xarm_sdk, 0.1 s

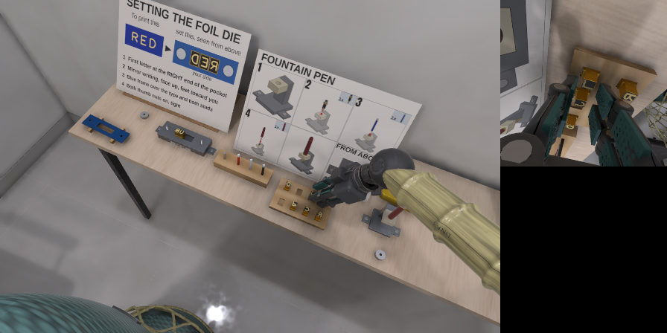R 670 -242 49, -3 42 -91, -100 -8 0, 26. Base. Camera 244 -206 801, 47 20 -86, 46 -88 5
arm.set_servo_cartesian([670.5, -241.8, 48.9, 179.8, 24.9, -85.7])
arm.set_gripper_position(199)
base.move(0.0, 0.0, 0.0)

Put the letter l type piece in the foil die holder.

arm.set_servo_cartesian([670.0, -241.5, 49.3, 179.8, 25.0, -85.6])
arm.set_gripper_position(10)
